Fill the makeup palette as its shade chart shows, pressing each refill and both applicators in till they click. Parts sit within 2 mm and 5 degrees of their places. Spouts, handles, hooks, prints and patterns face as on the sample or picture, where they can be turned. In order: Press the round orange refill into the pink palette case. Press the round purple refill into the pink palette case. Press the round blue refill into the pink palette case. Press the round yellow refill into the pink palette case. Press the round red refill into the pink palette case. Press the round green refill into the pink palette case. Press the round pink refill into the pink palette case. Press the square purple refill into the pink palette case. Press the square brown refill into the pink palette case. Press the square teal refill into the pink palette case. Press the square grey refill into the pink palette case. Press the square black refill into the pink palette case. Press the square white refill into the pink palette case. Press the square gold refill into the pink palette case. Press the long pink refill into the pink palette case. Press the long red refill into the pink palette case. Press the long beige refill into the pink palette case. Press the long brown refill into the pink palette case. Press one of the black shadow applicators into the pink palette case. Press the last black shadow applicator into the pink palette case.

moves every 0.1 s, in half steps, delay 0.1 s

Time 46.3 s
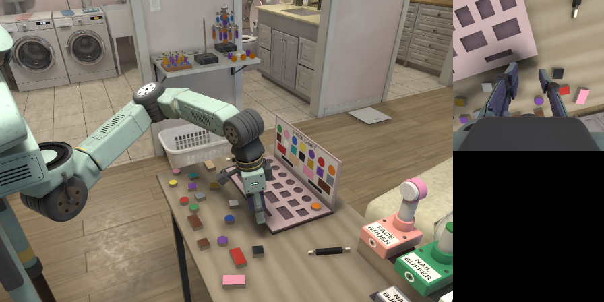C531 R515643411516599501508500400040e445593477

R423514467498518502500
R435520473498516502500
R449522478498516502500
R467524485500512502500
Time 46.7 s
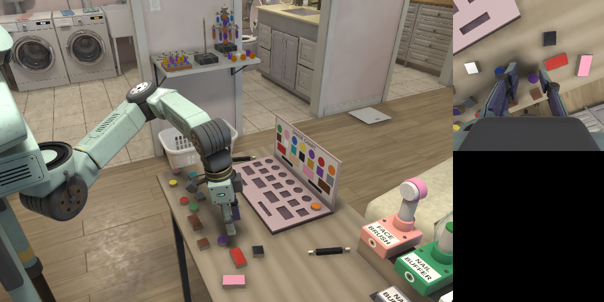C531 R499646405516599499494500400040e439594480

R482524491500508502500
R492514496
hold
hold
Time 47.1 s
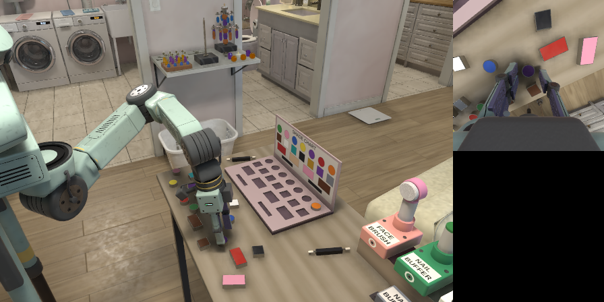C531 R494650403515599498488500401040e439596481

hold
R500512500
R500522500
R500522500
R500516500500500500474
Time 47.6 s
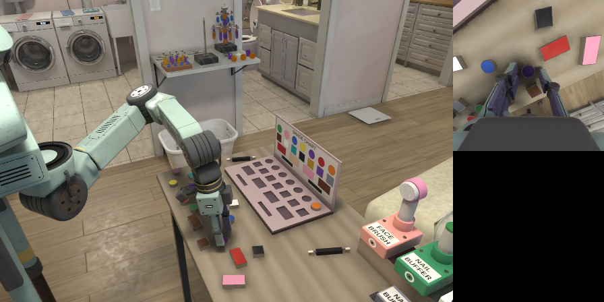C531 R494652403515599498488500401040e439597482

R500508500
R500504500
hold
hold
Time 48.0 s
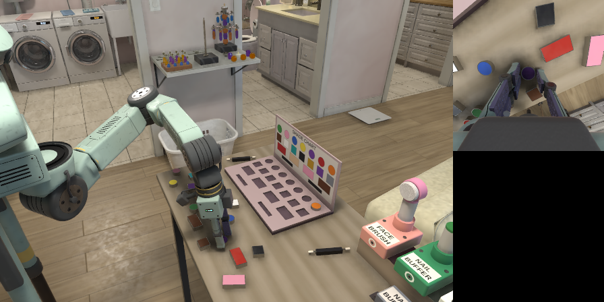C531 R494655403515599498488500401027e439598482

hold
hold
R500484500
R502466502
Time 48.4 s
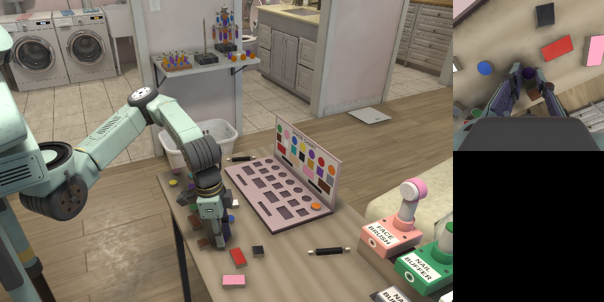C531 R494655403515599498488500401026e439598482

R510456510500496500500
R525458521500492500500
R542466536500486500500
R558476548500482500500
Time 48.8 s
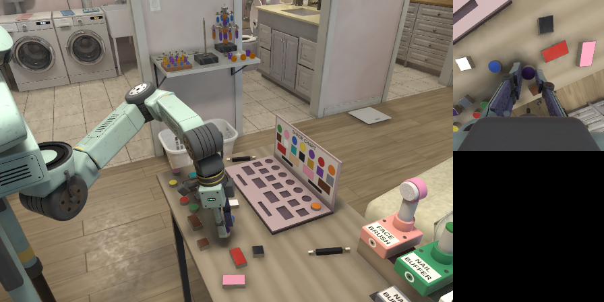C531 R496647405515599499491500400026e438595481

R571486559500482500500
R579496565500482500500
R583500569500482498500
R585500568502482498500
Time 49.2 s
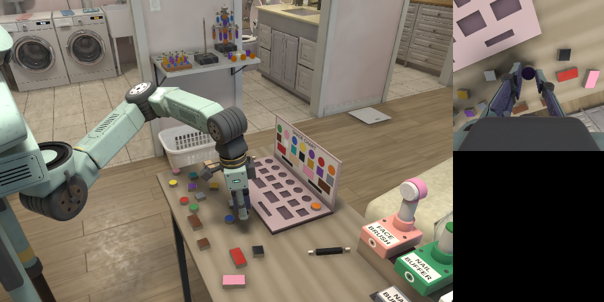C531 R510643416514599500504499400026e439595481

R585500568502482498500
R585500568502482498500
R585500570502482498500
R583500569502482498500
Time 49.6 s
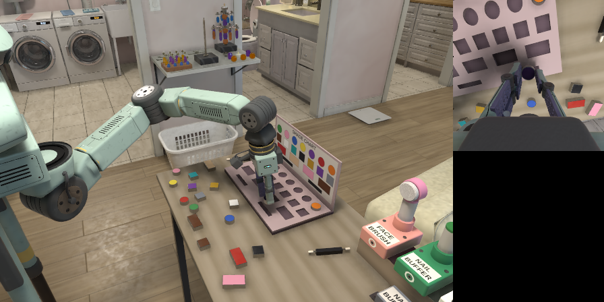C531 R528643431514599502517499401026e444596478

R577504565502482498500
R568508555502482498500
R556514546502482498500
R544520534500484498500
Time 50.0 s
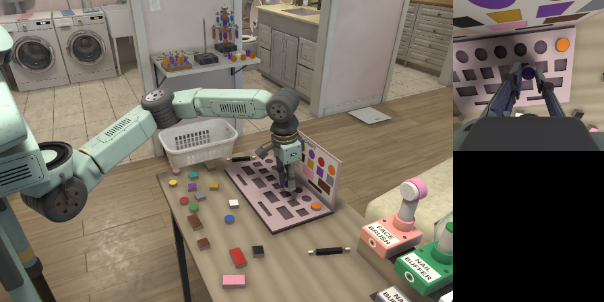C531 R544644445513599504530500405026e452597473

R529524523500488498500
R517522513502492498500
R508514504
hold
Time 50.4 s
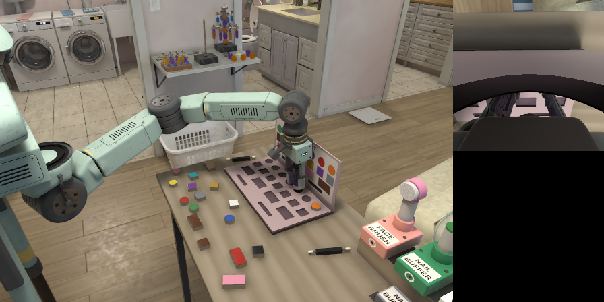C531 R551648450513599505539500408026e456600470

hold
hold
R500504500
R500508500
R500510500
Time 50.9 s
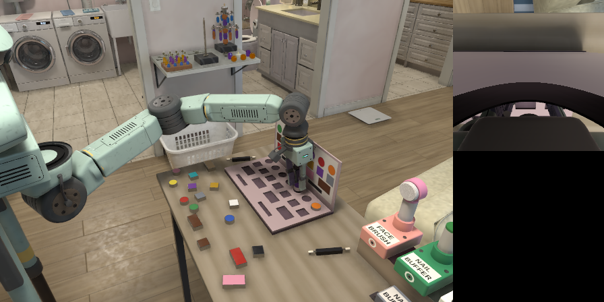C531 R551649450514599506539500408026e456600470

R500510500
R500512500
R500514500
R500522500
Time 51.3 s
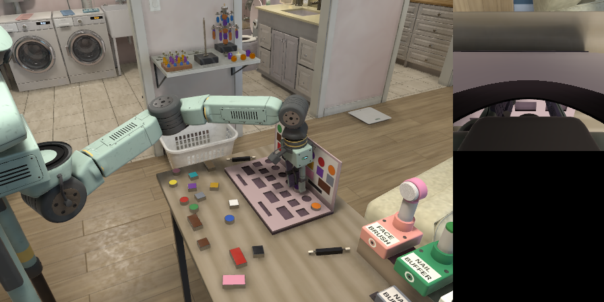C531 R551651450514599506539500408026e456601470

R500524500
R502532500
R502540500498500502500
hold
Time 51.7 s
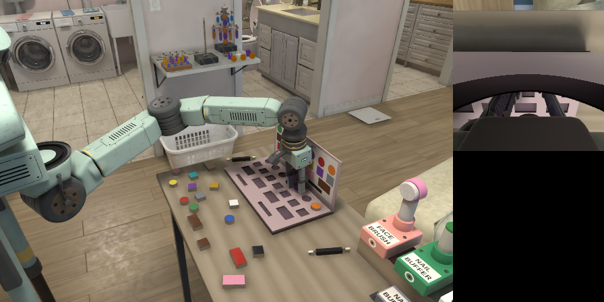C531 R551652450515599506539500408026e456602471

R502542500
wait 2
R502522500
R502504500498500504510
R502500500498500502508
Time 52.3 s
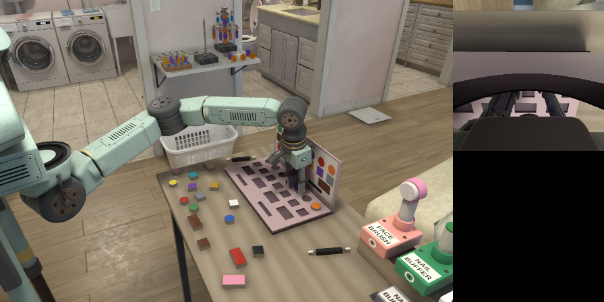C531 R551652450515599506539500408025e456602471

hold
hold
R500496500
R500482500
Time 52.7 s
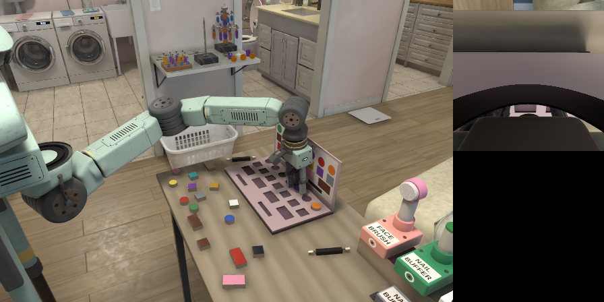C531 R551652450514599505539499408034e456602470

R498466498
R488460493
R473464487500500500506
R455478476
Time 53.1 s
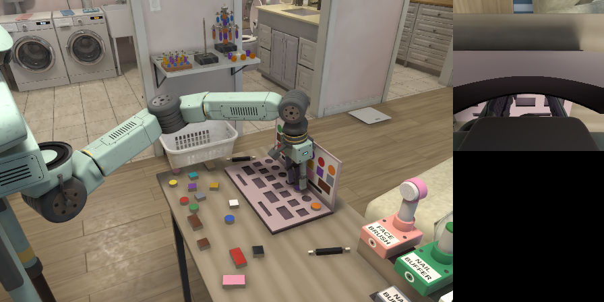C531 R550646450514599505539499408034e455599470

R439492467
R422500459500500502500
R412500456
R410500452
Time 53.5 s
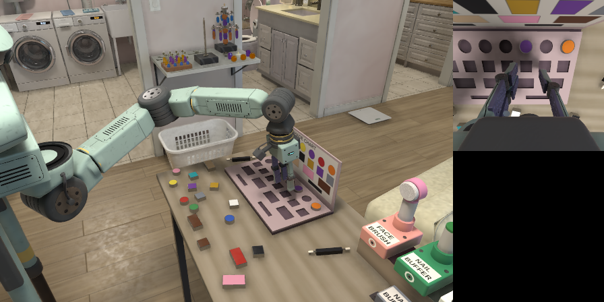C531 R538643443514599506539500408040e447596476

R410502452
R410502452
R408502452
R416508456
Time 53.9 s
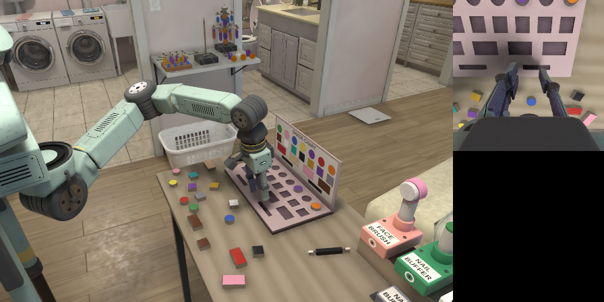C531 R519643433514599506539500408040e437593482

R426514459
R441520467
R455522474
R469524485
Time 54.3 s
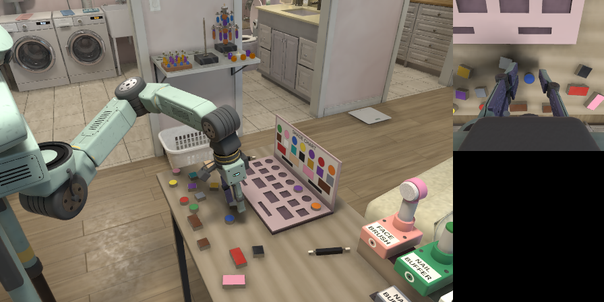C531 R503646425514599506539500408040e430592484

R482522491
R492514494
hold
R500502500
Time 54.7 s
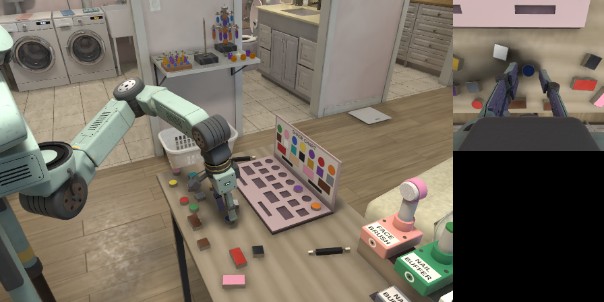C531 R498650422514599506539500408040e429593485

hold
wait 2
R500510500
R500520500
R500522500
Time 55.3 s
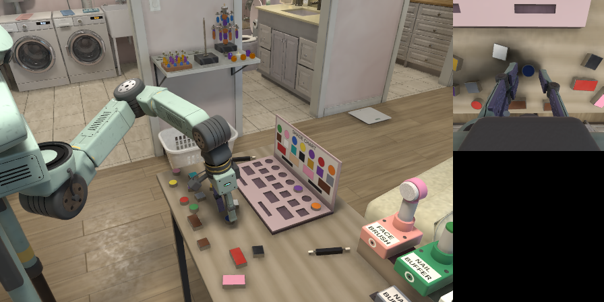C531 R499651422514599505539500408040e429594486

R500516500500500500474
R500510500
hold
hold
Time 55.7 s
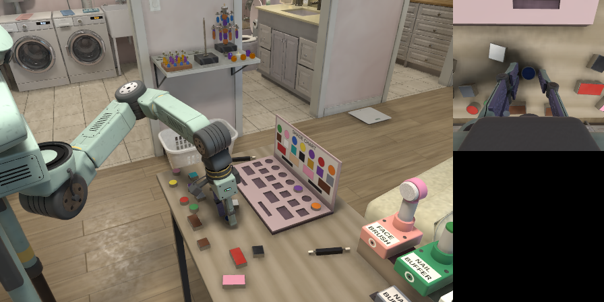C531 R499654422513599505539500408035e429595486

hold
hold
hold
R500484500
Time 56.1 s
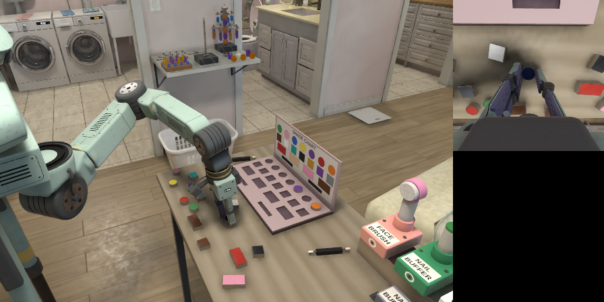C531 R499655422514599505539500408026e429595486

R502466502
R510456510
R519458519
R532468535
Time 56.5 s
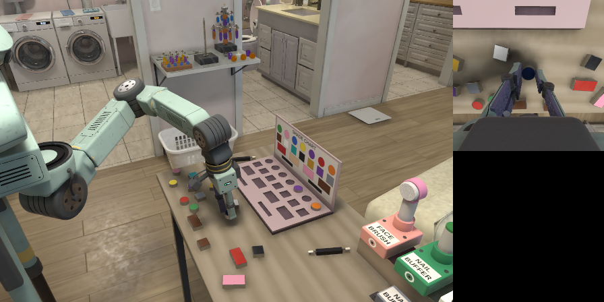C531 R499649423514599505539500408026e429593485

R542476548
R555486562
R563494567
R565500571
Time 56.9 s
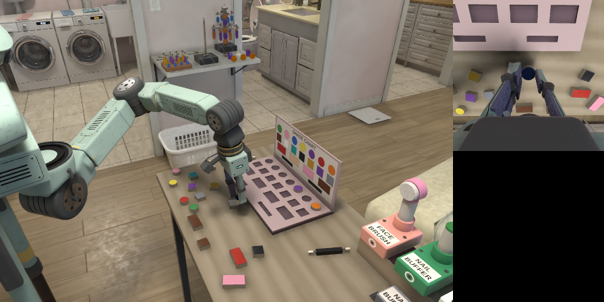C531 R506643431513599505539499408026e429593485

R563502571
R563502571
R565500571
R565500573
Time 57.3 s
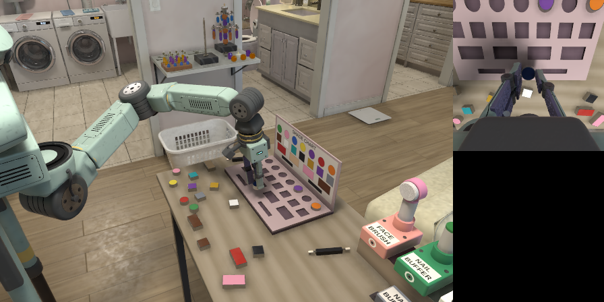C531 R521643447513599505539499408026e433596484

R563502569
R559504566
R553506558
R542514546
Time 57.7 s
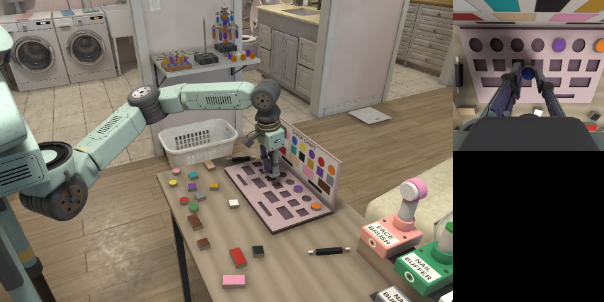C531 R534643462513599505539499408026e440598481

R534520537
R523524523
R515522513
R506514506
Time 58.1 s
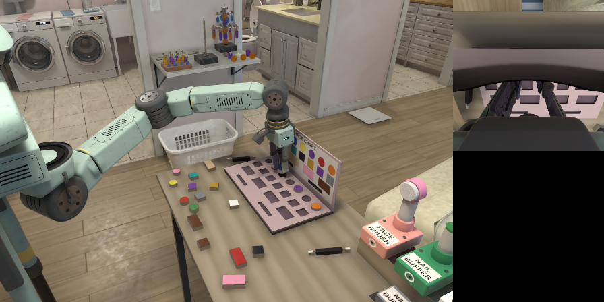C531 R542647470513599505539500408025e445600479

hold
R500500500
hold
hold
R500504500
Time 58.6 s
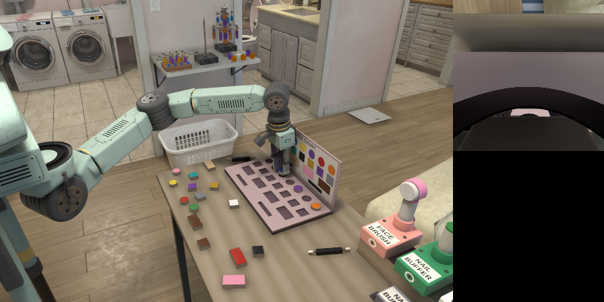C531 R543649471513599505539500408025e445601479

R498508500
R498510500
R500510500
R500512500
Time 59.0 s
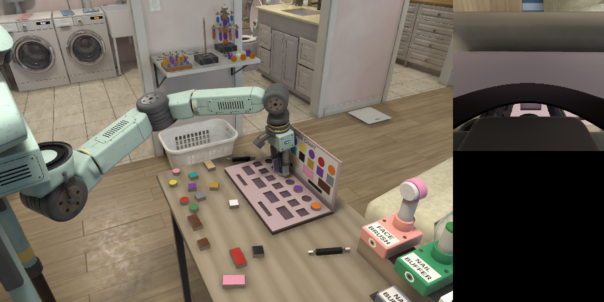C531 R542650471513599505539500408025e445602479

R500514500
R500516500
R500524500
R500534500
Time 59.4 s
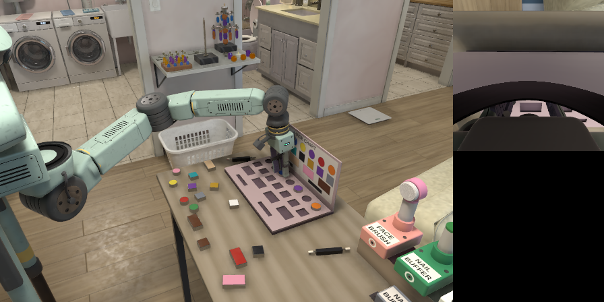C531 R542652471514599506539500408025e445603479

R500540500
R500540500
hold
hold
R500522500
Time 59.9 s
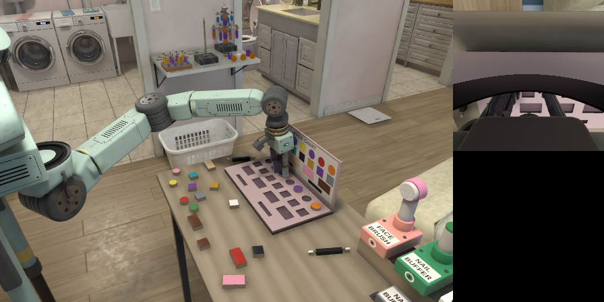C531 R542652471515599506539500408025e445603480

R500504500498500504510
R500500500498500502508
hold
R500500500
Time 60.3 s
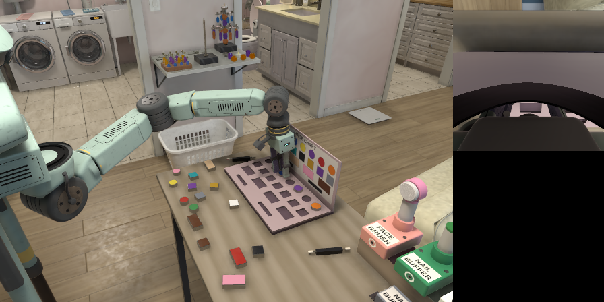C531 R542652471514599506539500408032e445603479

R502496500
R500482500
R498466500
R484458499
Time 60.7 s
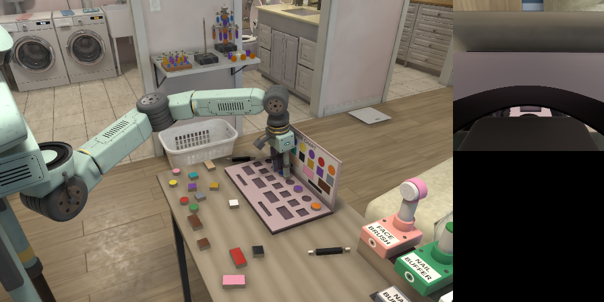C531 R542651471514599505539499408034e445602479

R468462497500500500506
R444478496
R424492497
R404500496
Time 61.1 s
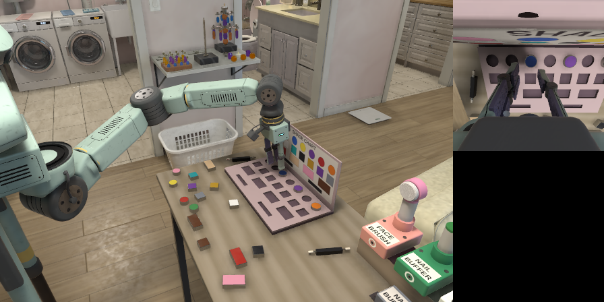C531 R536643470514599506539500408037e439598482

R394500495
R388500493
R388500493
R388502493
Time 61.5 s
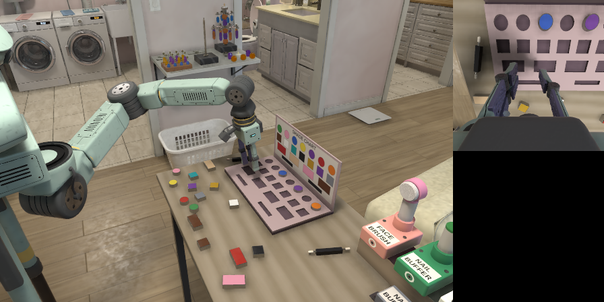C531 R514643469515599506539500408040e419597490

R386502493
R386502493
R386500493
R386502493
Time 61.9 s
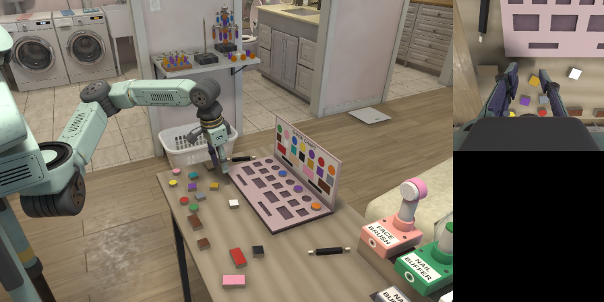C531 R491643468515599506539500408040e397597493

R388504495
R396510494
R410516494
R426520495
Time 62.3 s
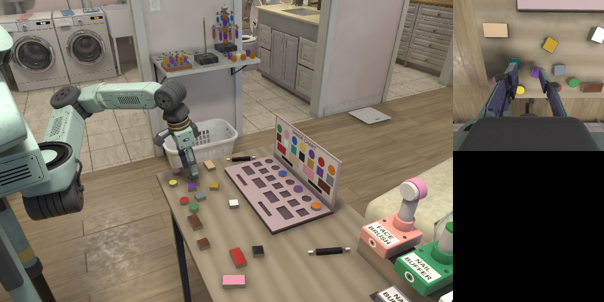C531 R467644467515599506539500408040e374601492

R442522496
R462524498
R478524499
R490514498
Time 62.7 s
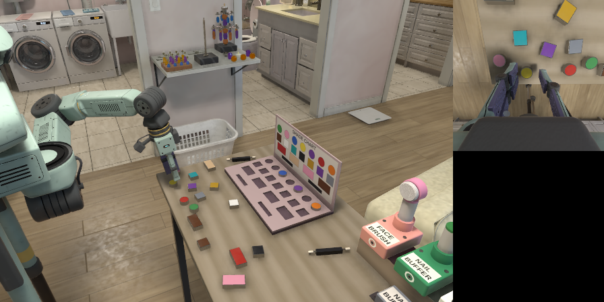C531 R455648466514599506539500408040e361606488

hold
R500500500
hold
hold
hold
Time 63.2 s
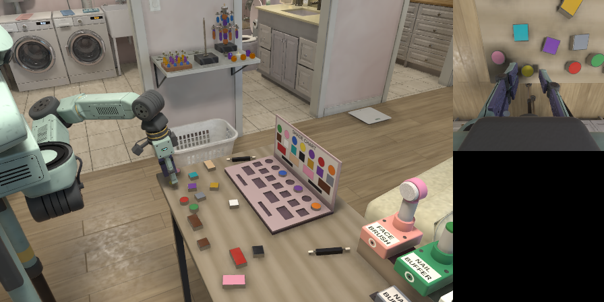C531 R453650466514599506539500408040e360607488

R500512502
R498522502
R498522500
R500516500500500500474
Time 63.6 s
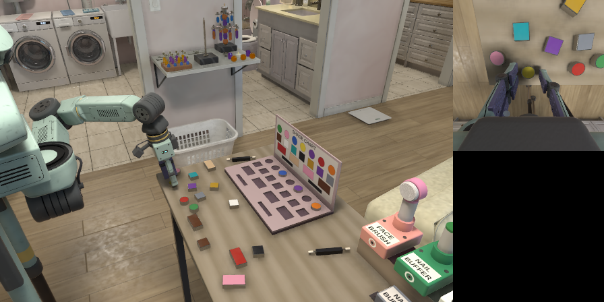C531 R453653466514599505539500408040e360608488

hold
R500504500
R500502500
hold
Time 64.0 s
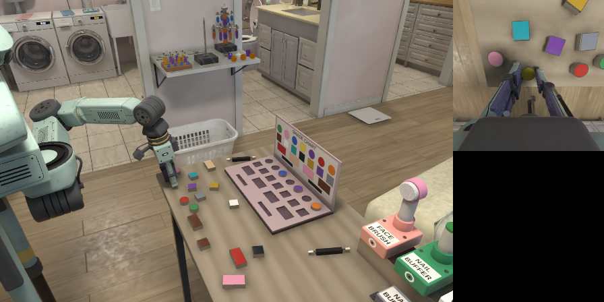C531 R453655466514599506539500408027e360609488

hold
R500484500
R502466500
R514456499
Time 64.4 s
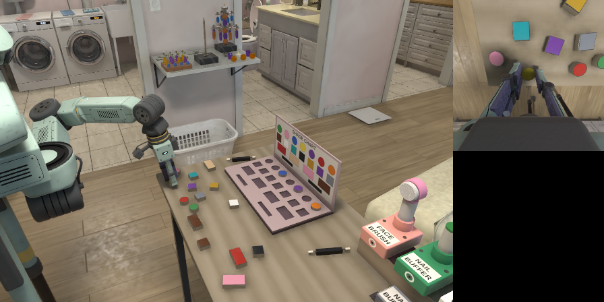C531 R453652466514599506539500408026e360609488

R530458499
R554464496
R572474497
R590486496
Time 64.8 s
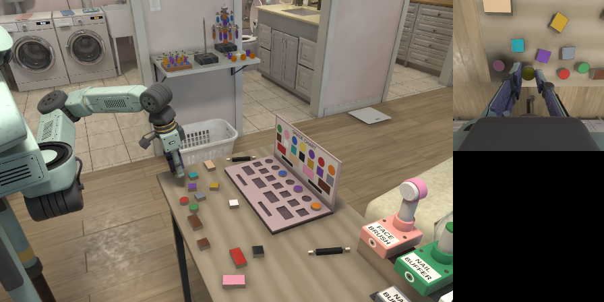C531 R461644465513599505539500408026e367603490

R600496494
R606500493
R606500495
R606500495
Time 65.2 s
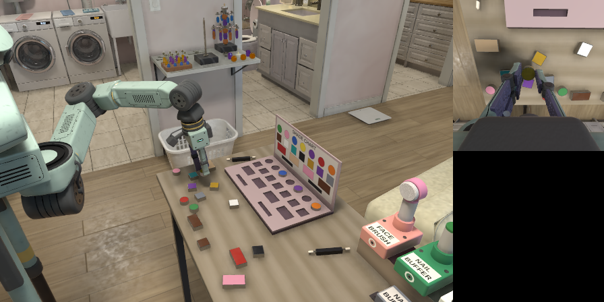C531 R482643464513599505539500408026e388598493

R606500493
R606500493
R604500496
R606502495
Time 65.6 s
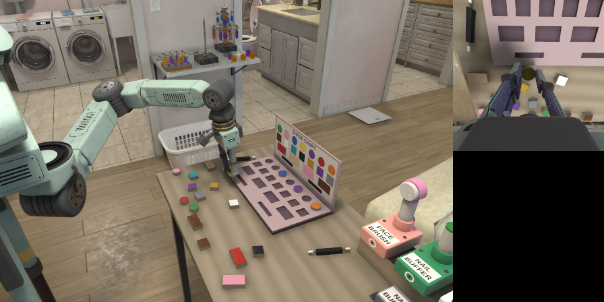C531 R504643463513599505539500408026e410596492

R604502496
R602500496
R602500496
R598504496
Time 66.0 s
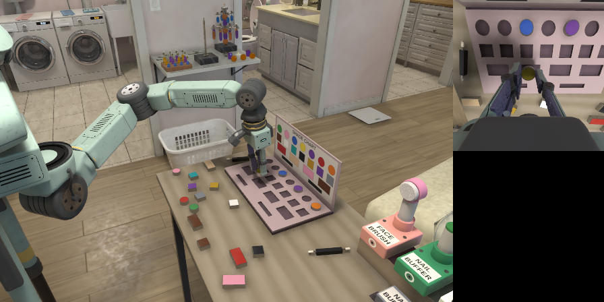C531 R527643462513599505539499408026e430596486

R584510496
R568516497502500498500
R552520498
R536524500
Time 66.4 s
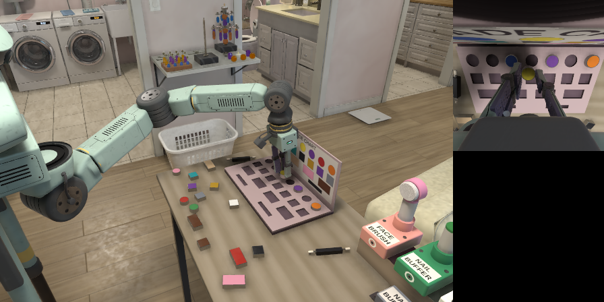C531 R543645461513599505539500408026e447598477

R522524501
R508516502
hold
hold
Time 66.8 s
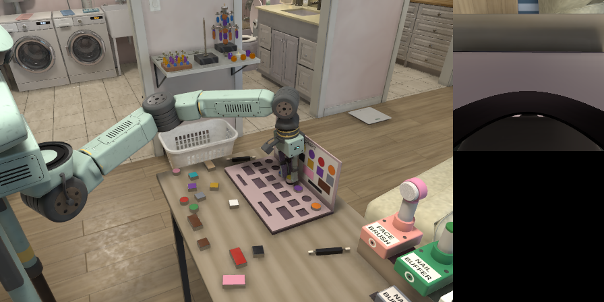C531 R547649461514599506539500408026e451600474

R500500500
hold
R500504500
R498508498
R498510500
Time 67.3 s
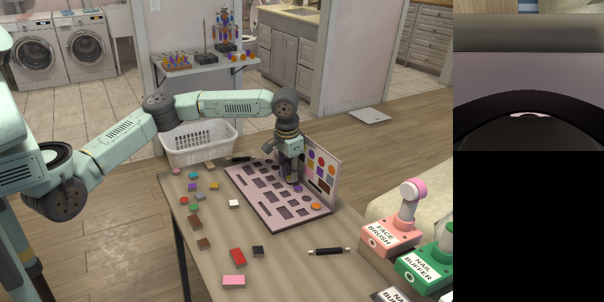C531 R547649461514599506539500408026e451601475

R500510500
R500510500
R500512500
R500516500
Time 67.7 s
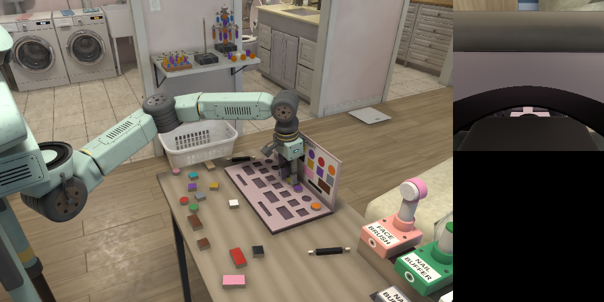C531 R547651461514599506539500408026e451602475

R500526500
R500534500
R500542500
R500542500
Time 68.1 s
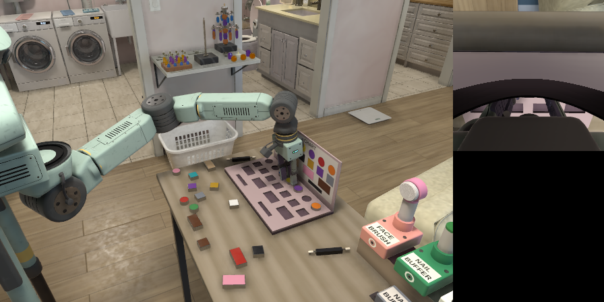C531 R547652461515599506539500408026e450602476

hold
hold
R500522500
R500504500498502504510
R500500498498502504508
